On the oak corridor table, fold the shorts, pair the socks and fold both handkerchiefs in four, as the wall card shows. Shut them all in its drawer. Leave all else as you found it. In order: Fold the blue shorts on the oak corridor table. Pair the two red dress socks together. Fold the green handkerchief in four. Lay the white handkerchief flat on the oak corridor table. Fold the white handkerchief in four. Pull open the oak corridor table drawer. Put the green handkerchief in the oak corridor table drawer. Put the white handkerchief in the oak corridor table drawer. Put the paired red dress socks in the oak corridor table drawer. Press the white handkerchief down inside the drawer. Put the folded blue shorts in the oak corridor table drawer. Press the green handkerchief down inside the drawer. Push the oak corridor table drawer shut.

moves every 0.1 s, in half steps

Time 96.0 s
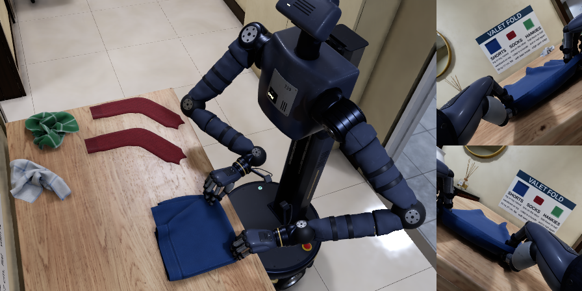C548 R515803458455578458432439460005t518533623i522552626m504553625r487551622l471552610e494771543 L533803415438578498577561519004t516468624i521450626m504449625r487449622l472448610e657755421

Rt497490501i500519500m499519501r500522500l500524500 Lt498509501i500480501m500482501r499478500l499478500
Rt497487501i499518500m500516500r501515499l501517499 Lt498513501i499481500m500480500r500484500l501479499
R502500501t498486501i499517498m500512500l501509499 Lt499513501i500483499r501492499l502489499
Rt499495500i500507499m500505500r500505499l501504499 Lt500505500i500493499r501494499
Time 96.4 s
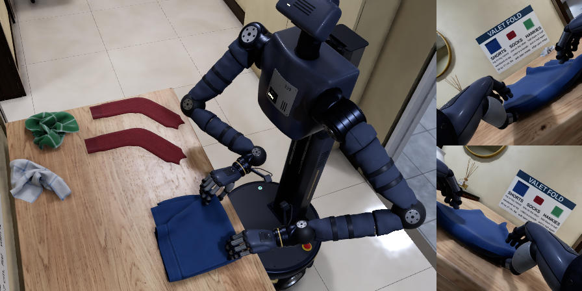C548 R515803459455578458432439460037t515520624i521573625m504572625r488569622l471573609e494771543 L533803415438578498577561519037t515480625i521428626m504428625r487431622l472425610e657755421

Ri500502499l501503500 Lt501500500m500499500
Rt500502500i500499500 Lt500499500
hold
hold
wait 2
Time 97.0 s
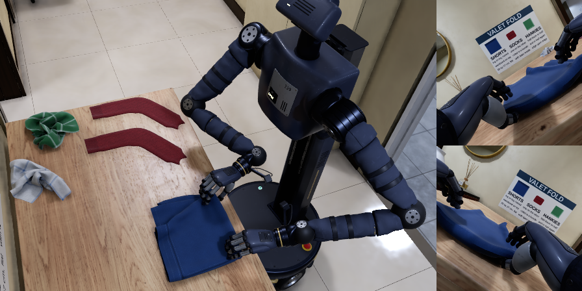C548 R515803458455579458432439459037t515521624i521573625m504573625r487572621l472575609e494771543 L533803415438578498577561519036t515479625i521427625m504428625r487427621l473425610e657755421

R509494504 L509494504
R519486508e515514506 L519486508
R523478509e521522512 L522478510
R520474509501500498500e521524515 L518472510501500498500
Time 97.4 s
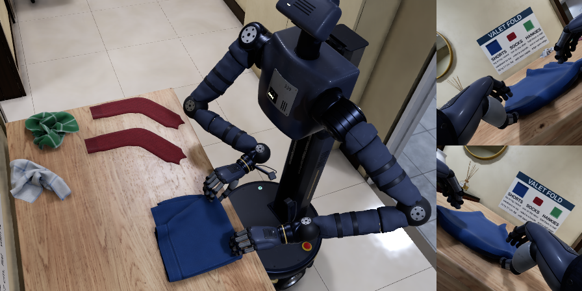C548 R519800460455579458432439459037t515521624i521573625m504573625r487572621l472575609e497773544 L537800416438578498577561519036t515479625i521427625m504428625r487427621l473425610e660752422

R511468505505500493500e516520516 L508468506501500491500
R502464501508498488500e513516516 L500464500503502485500
R497462498510498485500e511512512 L497462498504502481500
R496460499510498485500e504504501 L497462501504502481500
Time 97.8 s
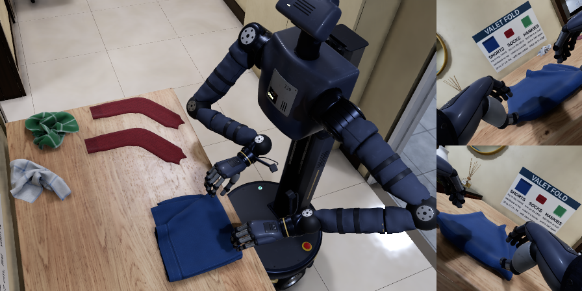C548 R519793460463585463427448455037t515521624i521573625m504573625r487572621l472575609e500777547 L537792417447585500583552520036t515479625i521427625m504428625r487427621l473425610e654731406

R496460499510498485500 L497462501502502482500
R497464498508498488500 L497464501503502485500e435384457
R497472498506498492500 L496470499501502488500
R498480499505500493500 L497480498501500491500
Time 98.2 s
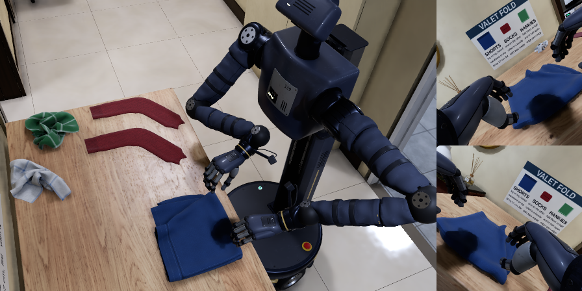C548 R519786460470590467424457451037t515521624i521573625m504573625r487572621l472575609e499776546 L537786417456590502588543519036t515479625i521427625m504428625r487427621l473425610e641708396

R500488500 L500490500
hold
hold
hold
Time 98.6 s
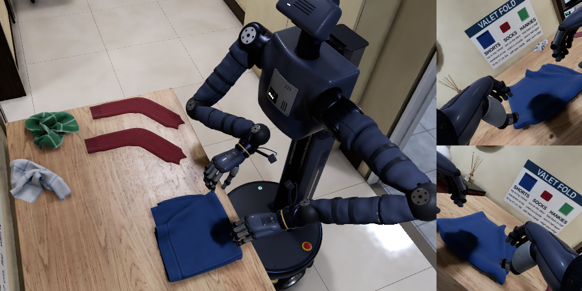C548 R519785460471590468423458451037t515521624i521573625m504573625r487572621l472575609e499775545 L537785417457590502589542520036t515479625i521427625m504428625r487427621l473425610e639705396

R484500484504498498500 L495496494499500497500
R468500468506498495500 L489492488499500494500
R452502453508498491500 L485490480500500490500
R446502444511498491500e484478474 L481488475501500488500
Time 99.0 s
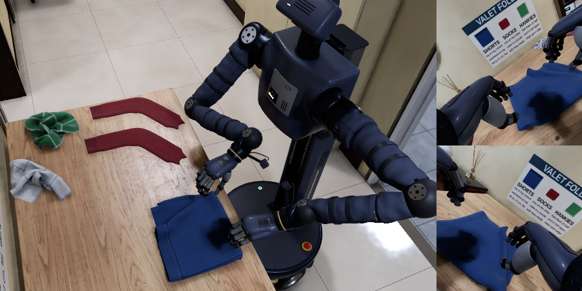C548 R512785453476593472422464448037t515521624i521573625m504573625r487572621l472575609e498774543 L535783413462592502591537520036t515479625i521427625m504428625r487427621l473425610e636700395

R444502440512498489500e483472469 L479486471499502487500
R443504441512498489500e487474469 L478486468499502487500
R445506443511496491500e492474470 L478488465499500487500
R446508444511496491500e493474468 L479490464499498487500
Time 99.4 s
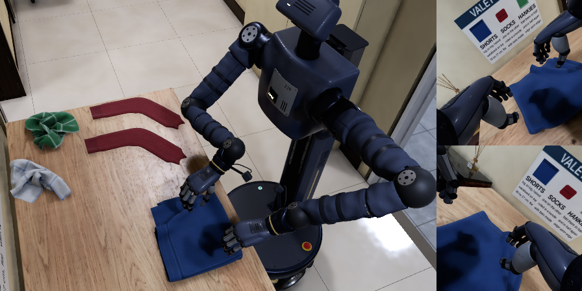C548 R500787440483597481421475444037t515521624i521573625m504573625r487572621l472575609e495768536 L530781406471596502594528519036t515479625i521427625m504428625r487427621l473425610e626689394

R443510441512498489500e494472462 L477488462499498487500
R443516439513498487500e498470457 L477488460499498487500
R440524435513498487500e494456452 L477488455497496486500
R438532435514498490500e487436448 L480488452497494483500
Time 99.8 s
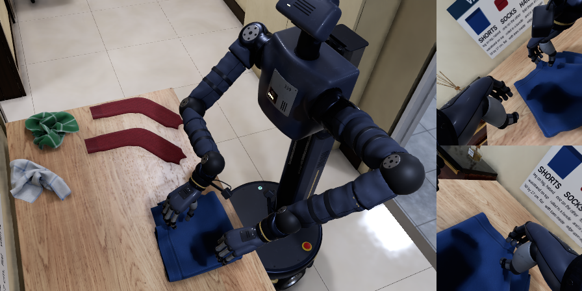C548 R488791427493599491420489441037t515521624i521573625m504573625r487572621l472575609e494760527 L526779397481598500596519521036t515479625i521427625m504428625r487427621l473425610e615679396

R444538444514498490500e489432449 L477490448497494483500
R455540457512498489500e496440453 L476492447497494483500
R471538478508498491500e498460472 L476496447498492482500
R484534499505498496500e493478493 L478498451500490483500
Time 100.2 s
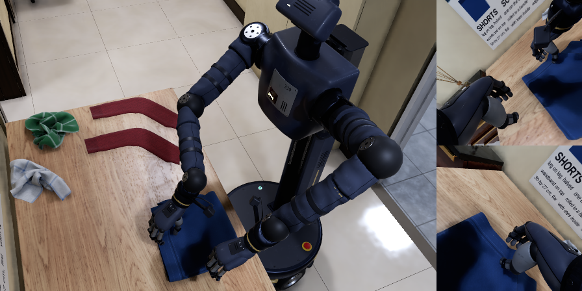C548 R480799420500600500421500439036t515521624i521573625m504573625r487572621l472575609e493748517 L521778386494600499596506526036t515479625i521427625m504428625r487427621l473425610e600671400

R490528515e487492508 L481498460502492487500
R492520519e485498514 L486498471502494489500
R496510512 L492498483
hold
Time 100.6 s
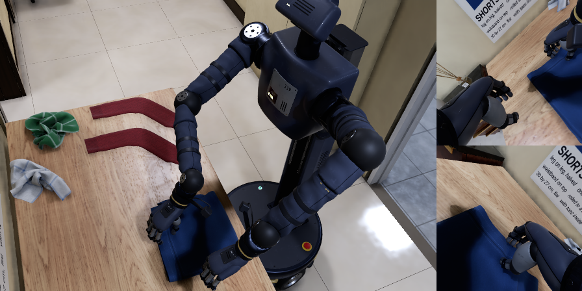C548 R479803423500600500421500439036t515521624i521573625m504573625r487572621l472575609e491747519 L519777381500600500596500529036t515479625i521427625m504428625r487427621l473425610e591669403

hold
hold
hold
R496500509
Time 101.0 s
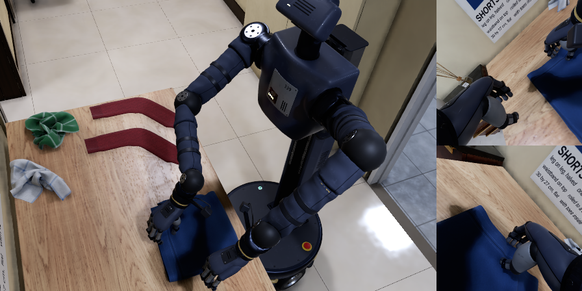C548 R479803423500600500421500439036t515521624i521573625m504573625r487572621l472575609e491747519 L519777380500600500596500529036t515479625i521427625m504428625r487427621l473425610e591669403

R493502517e485494514
R489502526e478492521
R487500530
R485502533
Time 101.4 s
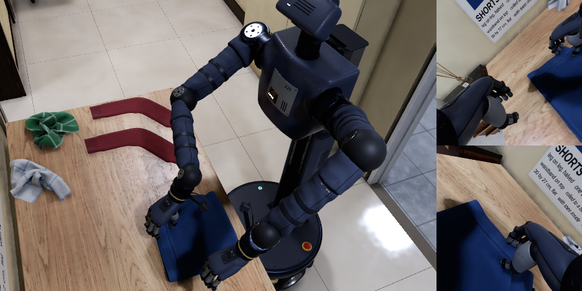C548 R476803429500600500421500439036t515521624i521573625m504573625r487572621l472575609e487746524 L519777380500600500596500529036t515479625i521427625m504428625r487427621l473425610e591669403

R486500534
R486500534
R486500534
R486500534
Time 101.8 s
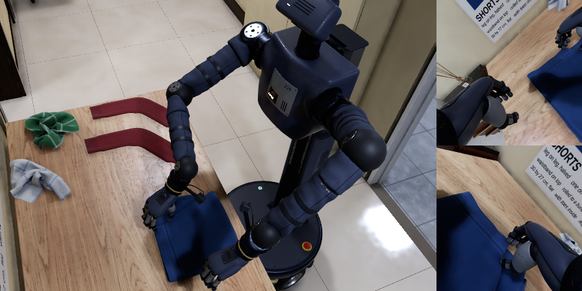C548 R474803436500600500421500439036t515521624i521573625m504573625r487572621l472575609e483748531 L519777380500600500596500529036t515479625i521427625m504428625r487427621l473425610e591669403

R487498533
R487496530
R488494528
R489486526
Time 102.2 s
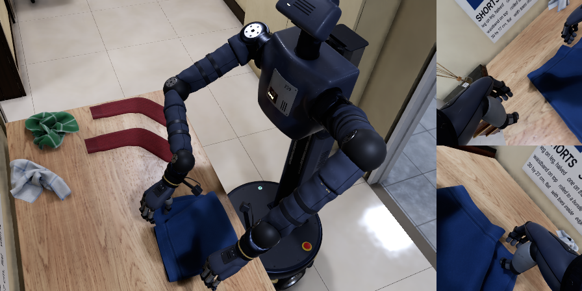C548 R471802442500600500421500439036t515521624i521573625m504573625r487572621l472575609e480748537 L519777380500600500596500529036t515479625i521427625m504428625r487427621l473425610e591669403

R489478526
R493472524e482482522
R493472524
R493472524
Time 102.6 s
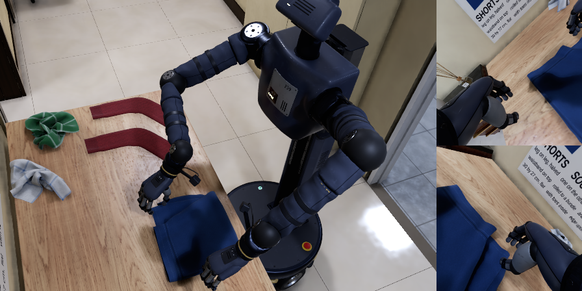C548 R469797448500600500421500439036t515521624i521573625m504573625r487572621l472575609e476745543 L519777380500600500596500529036t515479625i521427625m504428625r487427621l473425610e591669403

R493472524501502498500
R495476525
R496478527500502500500
R498478528500502500500
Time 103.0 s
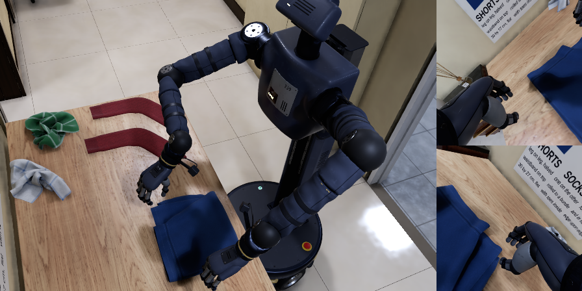C548 R468792453500600500420500440036t515521624i521573625m504573625r487572621l472575609e474743548 L519777380500600500596500529036t515479625i521427625m504428625r487427621l473425610e591669403

R501476527500504500500
R502478528
R502480528
R502480528500502500500
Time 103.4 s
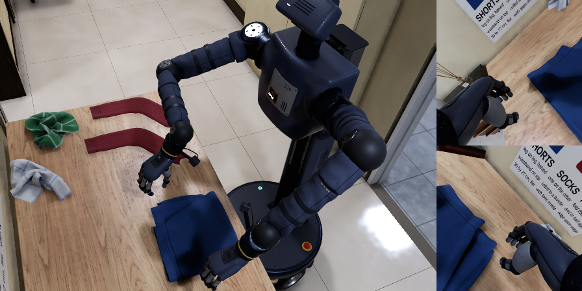C548 R469787459500600500419500441036t515521624i521573625m504573625r487572621l472575609e472742553 L519777380500600500596500529036t515479625i521427625m504428625r487427621l473425610e591669403

R504478529500504500500
R505480528
R505484525e493486517
R505490518501502498500
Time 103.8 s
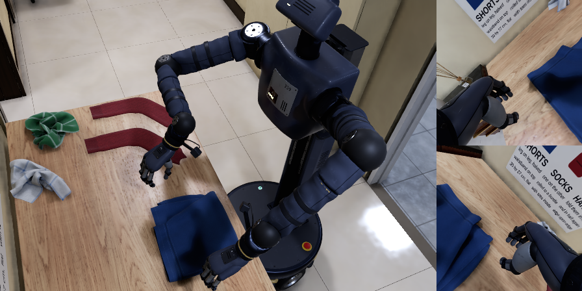C548 R470783465500600500418500443036t515521624i521573625m504573625r487572621l472575609e471740558 L519777381500600500596500529036t515479625i521427625m504428625r487427621l473425610e591669403

R504494512
R501496506
hold
hold
hold
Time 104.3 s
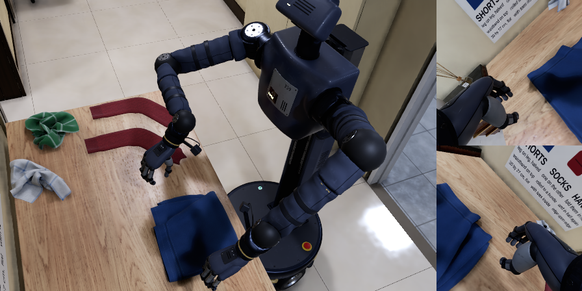C548 R470782466500600500418500443036t515521624i521573625m504573625r487572621l472575609e470739559 L519777381500600500596500529036t515479625i521427625m504428625r487427621l473425610e591669403

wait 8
R502500501
hold
hold
hold
hold
hold
Le504502498
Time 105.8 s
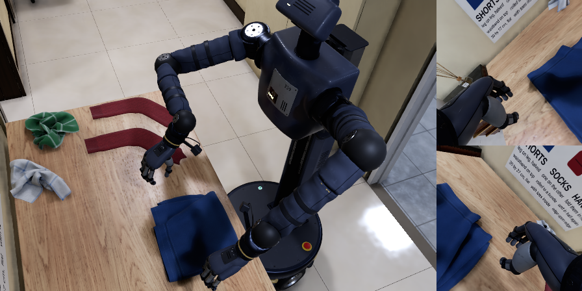C548 R470782466500600500418500443036t515521624i521573625m504573625r487572621l472575609e470739559 L519777381500600500596500529036t515479625i521427625m504428625r487427621l473425610e591669403

Le512508494
Le530520484
Le560542466
L501500503e570552461
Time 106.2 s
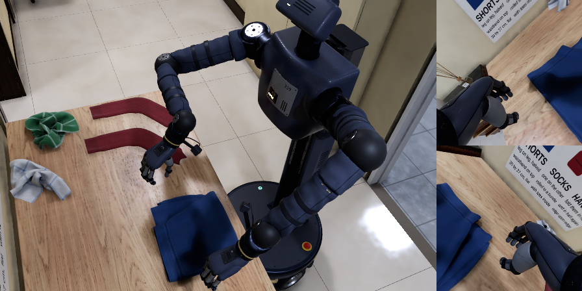C548 R470782466500600500418500443036t515521624i521573625m504573625r487572621l472575609e470739559 L519777380500600500596500529036t515479625i521427625m504428625r487427621l473425610e591669403

Le619602436
Le634628429
Le636644433
Le618632448
